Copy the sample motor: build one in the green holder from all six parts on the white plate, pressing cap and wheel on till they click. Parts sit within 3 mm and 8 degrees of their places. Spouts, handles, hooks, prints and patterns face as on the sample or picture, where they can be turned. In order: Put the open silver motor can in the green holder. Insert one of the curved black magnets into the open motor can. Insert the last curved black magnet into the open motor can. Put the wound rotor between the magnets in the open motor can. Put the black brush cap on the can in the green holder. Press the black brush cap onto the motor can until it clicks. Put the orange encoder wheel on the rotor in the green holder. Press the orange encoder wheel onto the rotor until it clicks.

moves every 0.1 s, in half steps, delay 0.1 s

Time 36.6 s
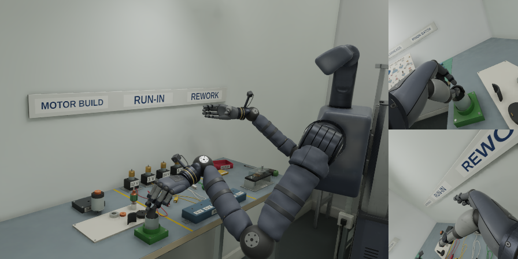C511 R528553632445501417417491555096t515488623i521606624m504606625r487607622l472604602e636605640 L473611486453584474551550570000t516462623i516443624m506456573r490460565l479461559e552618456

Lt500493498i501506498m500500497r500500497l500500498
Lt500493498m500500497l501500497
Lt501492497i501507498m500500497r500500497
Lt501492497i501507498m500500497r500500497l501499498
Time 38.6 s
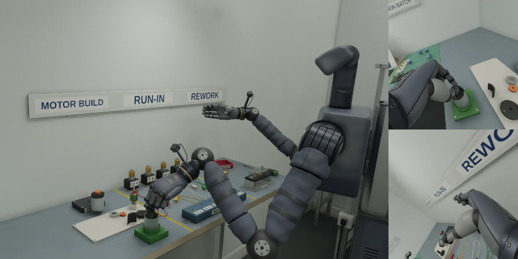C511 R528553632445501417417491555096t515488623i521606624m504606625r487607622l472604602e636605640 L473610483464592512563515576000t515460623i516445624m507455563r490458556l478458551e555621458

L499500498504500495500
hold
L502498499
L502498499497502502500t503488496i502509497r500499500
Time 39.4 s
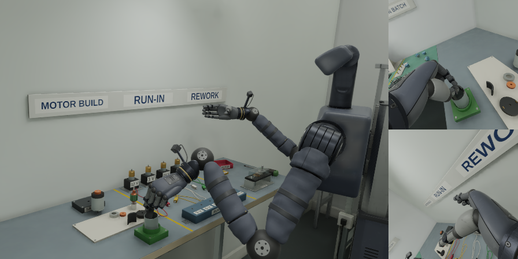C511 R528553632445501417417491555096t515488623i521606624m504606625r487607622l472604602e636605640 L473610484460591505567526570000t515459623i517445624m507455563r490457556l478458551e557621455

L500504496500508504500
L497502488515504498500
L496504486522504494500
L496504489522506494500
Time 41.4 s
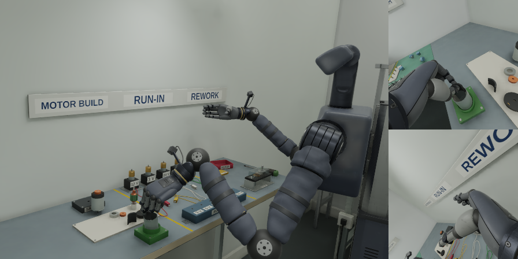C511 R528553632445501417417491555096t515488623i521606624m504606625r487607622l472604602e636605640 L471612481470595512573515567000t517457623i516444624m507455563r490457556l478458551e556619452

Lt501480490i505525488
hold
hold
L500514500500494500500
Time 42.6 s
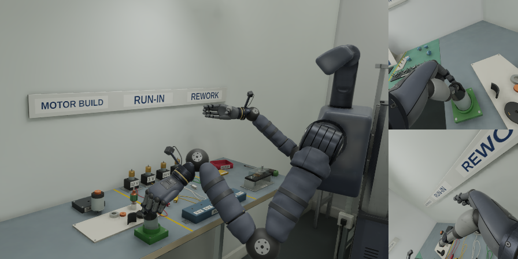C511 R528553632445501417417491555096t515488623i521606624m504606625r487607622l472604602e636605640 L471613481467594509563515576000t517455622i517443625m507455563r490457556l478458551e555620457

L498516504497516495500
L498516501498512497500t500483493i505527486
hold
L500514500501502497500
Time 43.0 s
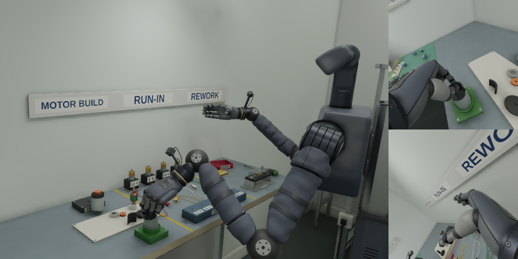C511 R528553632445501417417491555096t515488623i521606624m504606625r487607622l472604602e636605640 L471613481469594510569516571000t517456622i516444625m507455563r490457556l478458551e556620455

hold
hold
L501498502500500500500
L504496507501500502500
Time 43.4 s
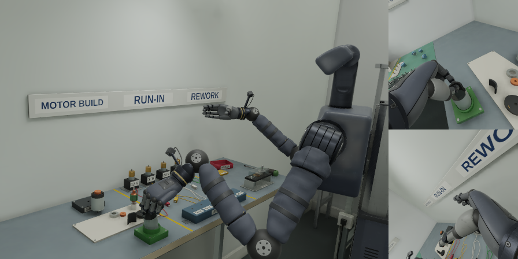C511 R528553632445501417417491555096t515488623i521606624m504606625r487607622l472604602e636605640 L471613481469594510569515571000t517457623i516444625m507455563r490457556l478458551e556620455

L506498510499500505500t499480491i505526486
L509500511495502508500t500484493i504520491
L507500508495502508500t500494498i501507498
L504500502496500505500t501501500i500499500
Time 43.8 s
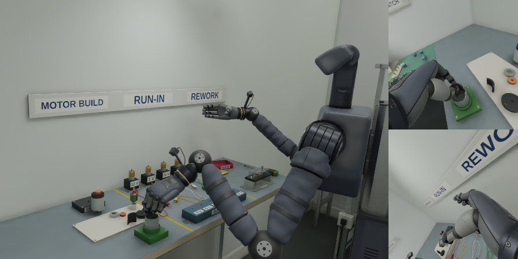C511 R528553632445501417417491555096t515488623i521606624m504606625r487607622l472604602e636605640 L473613483465593508569520570000t516458623i516444625m507455563r490457556l478458551e557621455

L500500500496504500500t501502500i500498500
L498498501493508497500t501504500i500498499
L497488502489510490500t500503500i500498500
L496480505484510484500t500500499i500501500
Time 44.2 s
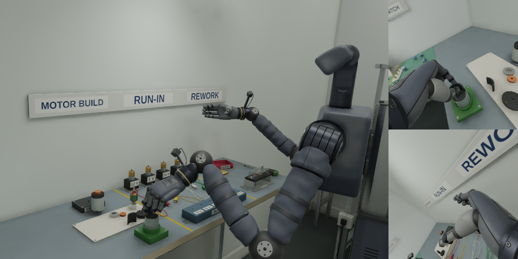C511 R528553632445501417417491555096t515488623i521606624m504606625r487607622l472604602e636605640 L472612483468594505573522565000t517461623i516441624m507455563r490457556l478458551e556619454

L497476507482508485500t500501500i500501500m500500502r500501501l500501501
L498476508483506487500t499499501i500501501m500501512r500503510l501503509
L499484505487504489500i500503501
L499492503491502493500
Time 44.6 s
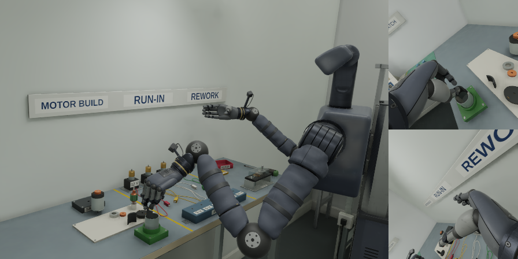C511 R528553632445501417417491555096t515488623i521606624m504606625r487607622l472604602e636605640 L472607484477597494578522559000t516461624i516442626m507457572r490460564l479461558e547614455

L500498500496500498500t499496501i500506500
L500502500t499496500i501506499
Lt500496498i501507498
Lt501486495i503515495m500500497r500499498l500500498
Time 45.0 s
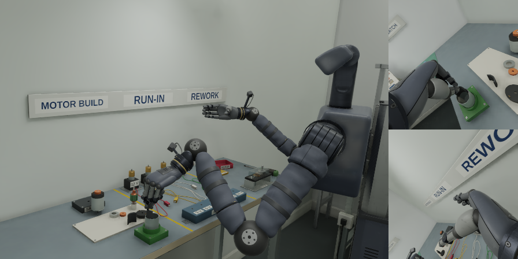C511 R528553632445501417417491555096t515488623i521606624m504606625r487607622l472604602e636605640 L472607484478597492578522559000t515459625i516447626m507456574r490460566l479461560e547614455

Lt500493498i501507498r500500497l501500497
Lt500495499i500505499m500500497r500500497
L499500498499498498500m500500497r500500497l501500497
L498502497501492495500t501495498i501504499m500500497r500499498l500499498
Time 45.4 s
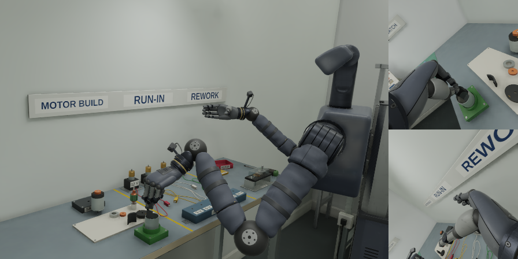C511 R528553632445501417417491555096t515488623i521606624m504606625r487607622l472604602e636605640 L472607484479597492578522559000t515459625i517448626m507456571r490460562l479461557e546614456

L497504495507486491500
L495506496506490494500r500499499
L496508498504496495500t500495498
L499510498504500495500
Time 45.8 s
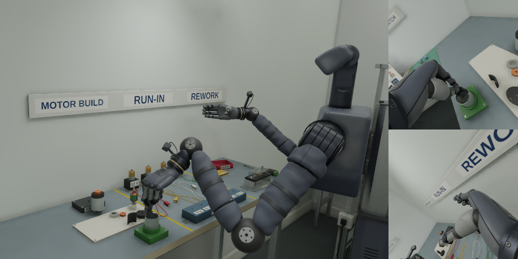C511 R528553632445501417417491555096t515488623i521606624m504606625r487607622l472604602e636605640 L472608484484599495574516565000t515458624i517449625m507456569r490459561l479460555e545614458

L498512497503500493500t501493498i501506498m500500501r500500501
L496516498505500492500i501507497l500500501
L495520499
L497522499503500493500m500500501
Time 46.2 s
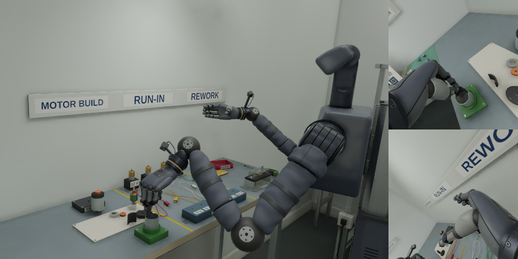C511 R528553632445501417417491555096t515488623i521606624m504606625r487607622l472604602e636605640 L471609483487599497575512565000t515456624i518449626m507456569r490459562l479460556e545613459

L500522500i501507497
L501524502501502495500i501509497r500500501
L500528500
L500530500
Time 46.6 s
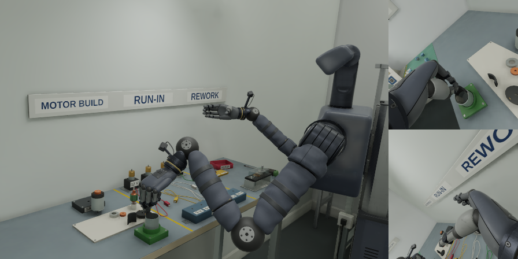C511 R528553632445501417417491555096t515488623i521606624m504606625r487607622l472604602e636605640 L471610483488599499575510565000t515455623i518447626m507456570r490459563l479460556e545614459

L500528500e509504492
L501526502
hold
hold
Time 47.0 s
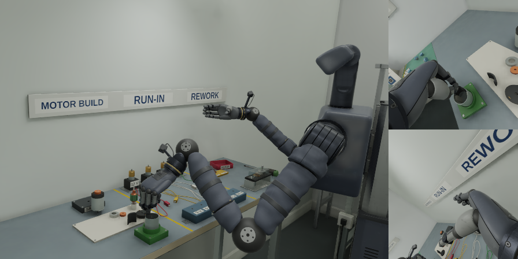C511 R528553632445501417417491555096t515488623i521606624m504606625r487607622l472604602e636605640 L471612483488599499575510565000t515456623i517447626m507456570r490459563l479460556e545614458

hold
L502524499501500495500
L500528500504500491500
L500530500506500490500
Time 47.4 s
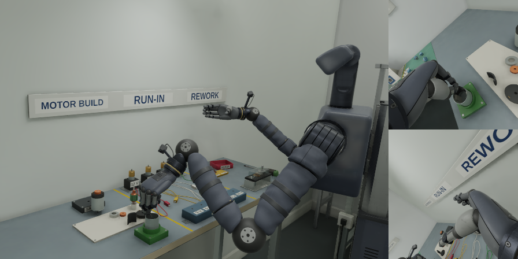C511 R528553632445501417417491555096t515488623i521606624m504606625r487607622l472604602e636605640 L471613483490600500575507566000t515456623i518448626m507456570r490459563l479460556e545614459

L500530500506500490500
L502530499504502491500
hold
hold
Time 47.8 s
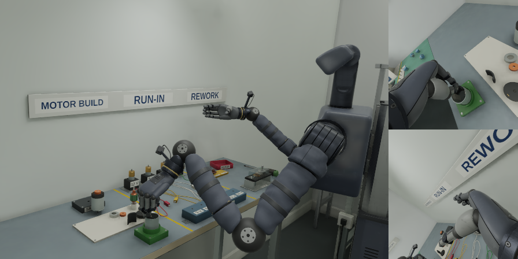C511 R528553632445501417417491555096t515488623i521606624m504606625r487607622l472604602e636605640 L471614483494600503576503565000t515456623i518448626m507456570r490459563l479460556e545614459

L501520502500500496500
hold
hold
L500508500503502493500t501495499
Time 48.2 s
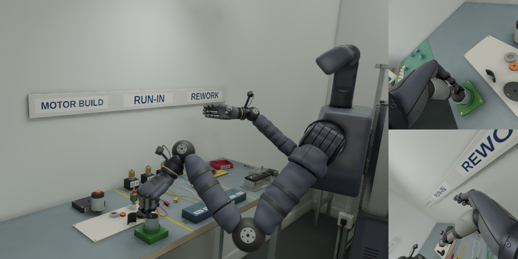C511 R528553632445501417417491555096t515488623i521606624m504606625r487607622l472604602e636605640 L471614483494600503575502566000t515456623i518449626m507456570r490459563l479460556e545614459

L499498498506504490500
L492496495512508486500t501497499i500505498m500500501l500501501
L490496494519508484500t501502500i499500500m500500503r500500502l500501502e484484493
L487496498518506487500t501505500i499495500m500500504r500501503l500501503e475458447
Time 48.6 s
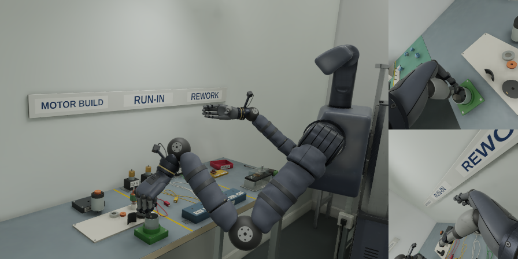C511 R528553632445501417417491555096t515488623i521606624m504606625r487607622l472604602e636605640 L470614483504599512578489562000t514458624i517449626m507456571r490459563l479461557e542612459

L492502495513502487500t501505500i499495500r500500502l500500502e475434408
L499512491506500490500r500500502e487452428
L501516495e501486471
L503518501502500499500e506504494
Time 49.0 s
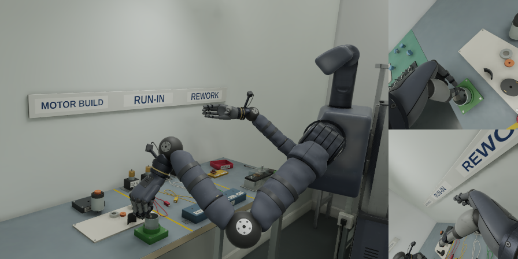C511 R528553632445501417417491555096t515488623i521606624m504606625r487607622l472604602e636605640 L469615482511598517577481560000t515463624i516444625m507456574r490459566l478461559e539603446

L501520502
L499518498
L499514498t501498500
hold
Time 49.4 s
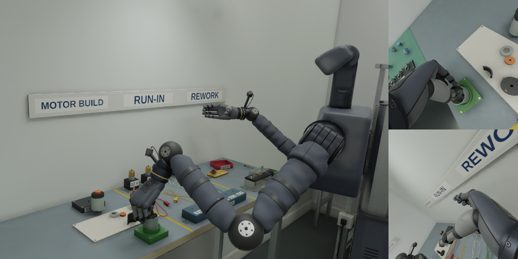C511 R528553632445501417417491555096t515488623i521606624m504606625r487607622l472604602e636605640 L469619482511598518577480560000t514464625i516444626m507456574r490459566l478461559e541604446

Lt501497500
hold
hold
Lt501497499
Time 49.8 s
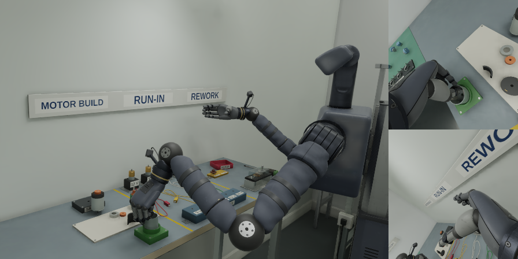C511 R528553632445501417417491555096t515488623i521606624m504606625r487607622l472604602e636605640 L470619482511598518577480560000t515464625i516444626m507456574r490459566l478461559e541605446

Lt501496499
hold
hold
hold
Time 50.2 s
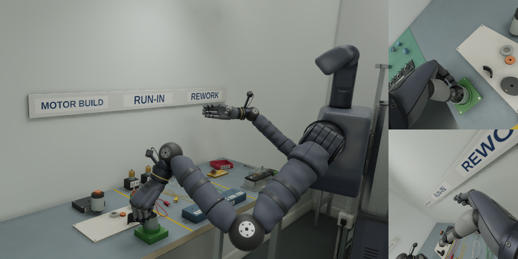C511 R528553632445501417417491555096t515488623i521606624m504606625r487607622l472604602e636605640 L470619482511598518577480560000t515463625i516443626m507456574r490459566l478461559e541605446

Li500501500
Lt500498499i500500499
L500496500i500500499
L500488500
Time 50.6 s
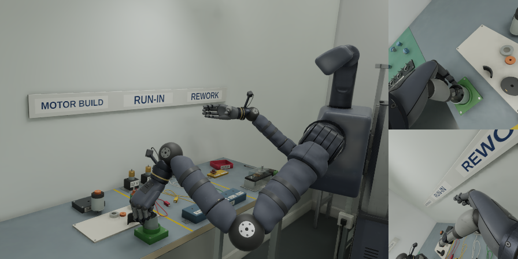C511 R528553632445501417417491555096t515488623i521606624m504606625r487607622l472604602e636605640 L470619482511598518577480560000t515463625i516443625m507456574r490459566l478461559e541604446

L500480500498498501500i500500501
L500474500
L500480500498500504500t500499500i500504500
L499490498498500504500t500501500i501506499
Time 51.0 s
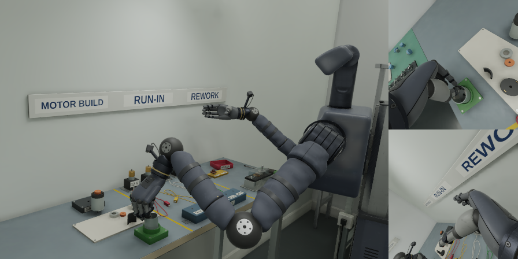C511 R528553632445501417417491555096t515488623i521606624m504606625r487607622l472604602e636605640 L469614482509598517577482561000t515462624i516444626m507456574r490459566l478461559e539603446

Lt500499500i501504500
L500500500498500501500t500495498i501505498m500500498r500500498l501500499
L500502500t501492498i501506498m500500497r500500497l501500497
Lm500500497
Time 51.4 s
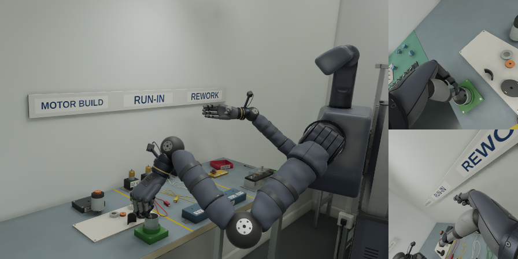C511 R528553632445501417417491555096t515488623i521606624m504606625r487607622l472604602e636605640 L469614482508598516577484561000t515460624i517449625m507456573r490459565l479461558e539603446

Lt500497499i500502499m500500497r500500497l500500497
Lm500500497r500500497
Lm500500497l500499498
L500504500r499499498l500499499
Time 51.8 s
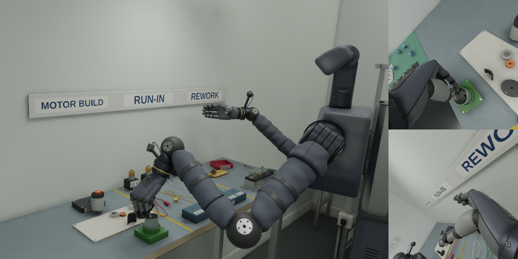C511 R528553632445501417417491555096t515488623i521606624m504606625r487607622l472604602e636605640 L469614482508598516577484561000t515460623i517448625m507456569r491460561l479460555e539603446

L500508500500498500500
L499512498t500496499
L499516498t501492498i501507498
L499520498t501491498i501509497m500500497r500499498l500499498
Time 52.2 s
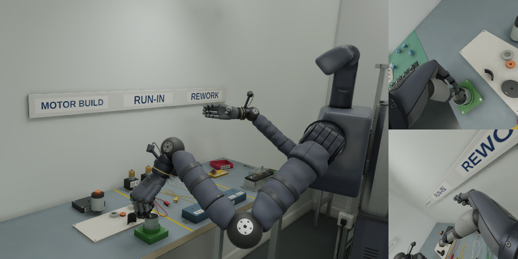C511 R528553632445501417417491555096t515488623i521606624m504606625r487607622l472604602e636605640 L469615482508598516577484562000t515459623i517448625m507456568r490459560l478460554e540603446

L500524500r500499497
L500528500t501495499i501505498
L500532500r500500499
L501534502499500498500m500500501r500500501l501501501
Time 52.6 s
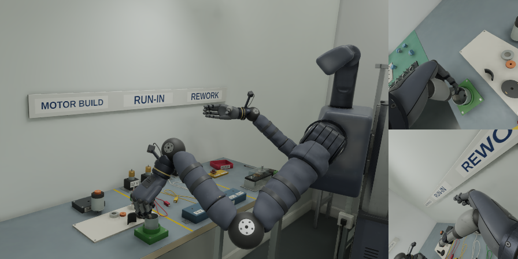C511 R529553632445501417417491555096t515488623i521606624m504606625r487607622l472604602e636605640 L469615482507598516577485562000t516458623i517451624m507456565r490458558l478459552e540604446

L501536502498500501500
L502538503496500500500
L502540503
L501542502
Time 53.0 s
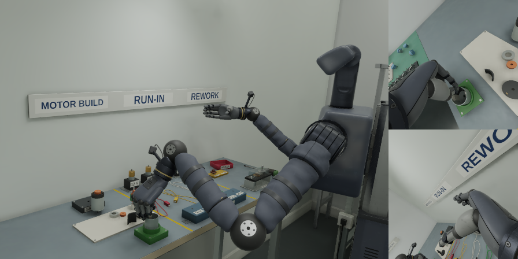C511 R529553632445500417417491555096t515488623i521606624m504606625r487607622l472604602e636605640 L470617482505599515577487563000t515460624i517447625m507456566r490458559l479460553e541605446

L497538499499500498500
hold
hold
hold
